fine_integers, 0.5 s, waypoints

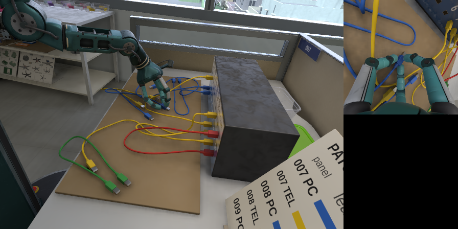R 424 -147 28, 17 -57 -81, -73 -62 28, 18, tips 0 -17 152, 14 8 153, -16 9 152. Base. Camera 35 -687 442, 52 64 -57, 81 -59 7
42397,-14686,2759,23998,-9944,5348,1752,0,-1662,15205,1436,829,15280,-1558,899,15223,0,0,0

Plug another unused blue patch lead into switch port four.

42239,-14804,2279,23993,-9917,5225,1108,0,-1580,15219,683,383,15287,-1437,788,15184,-21,0,-3
